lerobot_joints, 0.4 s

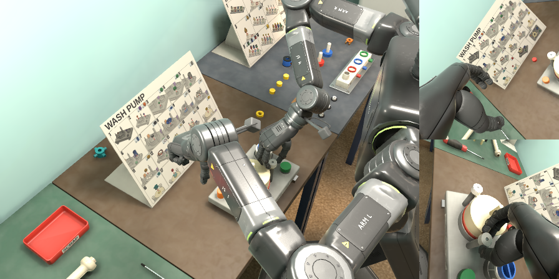R joints 95 21 -125 136 26 -62 97, 279 1 948, 0 0 -100, 75 66 0, 22, tips 15 27 124, 24 64 125, 6 64 125, -10 40 66, -21 39 60. L joints 111 72 -101 118 96 -58 7, 421 251 1143, 1 0 -100, -77 64 0, 62, tips 15 -8 124, 24 -85 125, 7 -85 125, -10 -41 66, -22 -39 60. Torso joints 388. Base. Camera 170 861 1927, 23 -65 -72, -94 -34 1
{"right_j1.pos": 94.8, "right_j2.pos": 20.9, "right_j3.pos": -125.3, "right_j4.pos": 135.7, "right_j5.pos": 26.0, "right_j6.pos": -62.0, "right_j7.pos": 97.2, "right_grip.pos": 23, "right_thumb_x.pos": 14.8, "right_thumb_y.pos": 27.4, "right_thumb_z.pos": 124.0, "right_index_x.pos": 24.0, "right_index_y.pos": 64.4, "right_index_z.pos": 125.0, "right_middle_x.pos": 6.4, "right_middle_y.pos": 63.9, "right_middle_z.pos": 125.1, "right_ring_x.pos": -9.7, "right_ring_y.pos": 40.1, "right_ring_z.pos": 66.2, "right_little_x.pos": -21.5, "right_little_y.pos": 39.3, "right_little_z.pos": 59.8, "left_j1.pos": 111.1, "left_j2.pos": 71.9, "left_j3.pos": -100.9, "left_j4.pos": 117.7, "left_j5.pos": 95.6, "left_j6.pos": -58.1, "left_j7.pos": 6.6, "left_grip.pos": 65, "left_thumb_x.pos": 15.1, "left_thumb_y.pos": -8.0, "left_thumb_z.pos": 124.5, "left_index_x.pos": 23.8, "left_index_y.pos": -85.4, "left_index_z.pos": 125.0, "left_middle_x.pos": 6.7, "left_middle_y.pos": -84.9, "left_middle_z.pos": 124.9, "left_ring_x.pos": -10.1, "left_ring_y.pos": -40.5, "left_ring_z.pos": 66.2, "left_little_x.pos": -21.5, "left_little_y.pos": -39.1, "left_little_z.pos": 59.5, "t1.pos": 387.6, "forward.pos": 0.0, "left.pos": 0.0, "turn_left.pos": 0.0}

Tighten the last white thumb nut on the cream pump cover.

{"right_j1.pos": 94.8, "right_j2.pos": 20.9, "right_j3.pos": -125.3, "right_j4.pos": 135.7, "right_j5.pos": 26.0, "right_j6.pos": -62.0, "right_j7.pos": 97.2, "right_grip.pos": 3, "right_thumb_x.pos": 16.8, "right_thumb_y.pos": 46.2, "right_thumb_z.pos": 119.2, "right_index_x.pos": 22.3, "right_index_y.pos": 55.2, "right_index_z.pos": 122.5, "right_middle_x.pos": 5.5, "right_middle_y.pos": 53.8, "right_middle_z.pos": 121.8, "right_ring_x.pos": -9.7, "right_ring_y.pos": 40.1, "right_ring_z.pos": 63.2, "right_little_x.pos": -20.5, "right_little_y.pos": 39.3, "right_little_z.pos": 56.7, "left_j1.pos": 111.1, "left_j2.pos": 71.9, "left_j3.pos": -100.9, "left_j4.pos": 117.7, "left_j5.pos": 95.6, "left_j6.pos": -58.1, "left_j7.pos": 6.6, "left_grip.pos": 65, "left_thumb_x.pos": 15.2, "left_thumb_y.pos": -8.2, "left_thumb_z.pos": 124.4, "left_index_x.pos": 23.7, "left_index_y.pos": -85.6, "left_index_z.pos": 125.0, "left_middle_x.pos": 6.7, "left_middle_y.pos": -85.1, "left_middle_z.pos": 124.9, "left_ring_x.pos": -10.2, "left_ring_y.pos": -40.5, "left_ring_z.pos": 66.3, "left_little_x.pos": -21.3, "left_little_y.pos": -39.1, "left_little_z.pos": 59.5, "t1.pos": 387.6, "forward.pos": 0.0, "left.pos": 0.0, "turn_left.pos": 0.0}
